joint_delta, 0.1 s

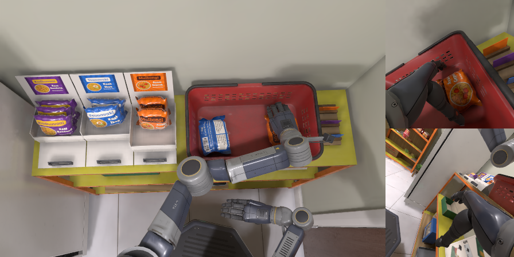R joints 64 -12 -46 100 56 -112 -99, 288 -48 726, -3 50 -87, -6 86 50, 96, tips 16 -18 120, 21 111 121, 4 112 123, -12 112 119, -28 110 98. L joints -20 74 -60 50 21 -89 83, 602 -135 890, 7 -11 -99, -93 -36 -3, 96, tips 15 27 114, 21 -121 114, 4 -123 115, -12 -123 111, -29 -118 91. Torso joints 495. Base. Camera 221 106 2061, 26 5 -96, 21 -98 0

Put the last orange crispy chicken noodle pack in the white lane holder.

Rt499499500i500500500m500500500r500500500l500500500 L499469494492482530516500t500501499i500500499m500500501r500500501l500500500
